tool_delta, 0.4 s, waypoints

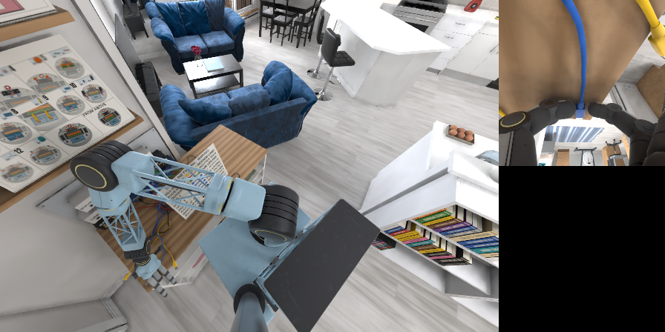R -521 1073 -16, -10 91 -40, 91 -8 -41, 17, tips 0 -21 157, 30 125 157, 0 19 160, -30 124 157. Base. Camera 1899, 0 84 54, 100 0 0

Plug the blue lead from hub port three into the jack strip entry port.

R503501501500500501483t500504501m500492500r500500500 B500500500
